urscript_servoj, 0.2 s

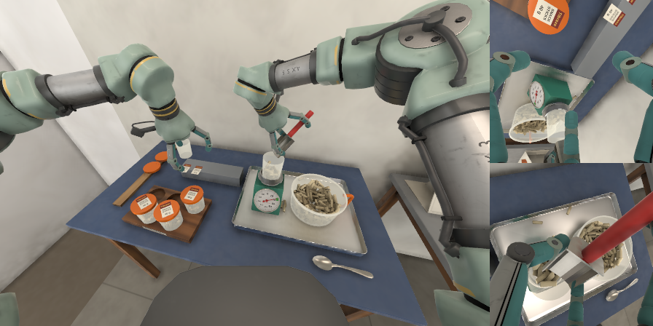R joints 124 6 -125 80 -118 106 -2, 610 -138 1075, 35 -52 -78, -84 -54 -2, 89, tips 0 -11 147, 68 41 144, -54 42 145. L joints 112 40 -92 107 -117 106 79, 516 172 1068, 26 -6 -96, 69 71 14, 97, tips 0 56 147, 49 -28 147, -49 -28 147. Torso joints 324. Base. Head 0 40. Camera 112 1 1368, 76 0 -65, 0 -100 0
servoj([2.1582, 0.0999, -2.1850, 1.4019, -2.0634, 1.8558, -0.0389]) # right
rq_move(95) # right
set_thumb([0.000, -0.011, 0.147]) # right
set_index([0.068, 0.041, 0.144]) # right
set_middle([-0.054, 0.042, 0.145]) # right
servoj([1.9487, 0.6984, -1.6069, 1.8683, -2.0413, 1.8466, 1.3784]) # left
rq_move(82) # left
set_thumb([0.000, 0.056, 0.147]) # left
set_index([0.049, -0.028, 0.147]) # left
set_middle([-0.049, -0.028, 0.147]) # left
set_torso([0.324])
set_base([0.000, 0.000, 0.0000])
set_head([-0.0003, 0.6991])

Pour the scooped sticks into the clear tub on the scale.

servoj([2.1571, 0.1022, -2.1854, 1.4051, -2.0648, 1.8545, -0.0369]) # right
rq_move(122) # right
set_thumb([0.000, 0.012, 0.133]) # right
set_index([0.066, 0.031, 0.146]) # right
set_middle([-0.048, 0.021, 0.147]) # right
rq_move(80) # left
set_thumb([0.000, 0.057, 0.147]) # left
set_head([0.0011, 0.6991])
